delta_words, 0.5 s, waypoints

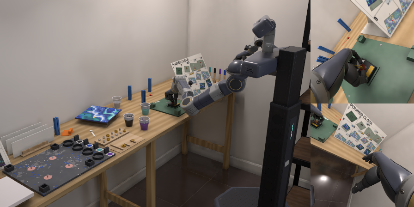R 598 673 2407, 0 100 0, -69 0 72, 96, tips 15 -12 123, 21 106 124, 4 106 125, -13 107 122, -28 104 102. L 125 909 2319, 0 100 1, 41 1 -91, 13, tips 17 -27 107, 18 -65 107, 6 -44 64, -10 -42 57, -22 -41 52. Base. Camera 934, 0 36 93, 100 0 0

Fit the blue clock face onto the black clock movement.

R near 1 tipaway 0 L up 17 near 1 tipaway 0 open 3t500502500i500498500m500500500r500501501l500500500 B500500500
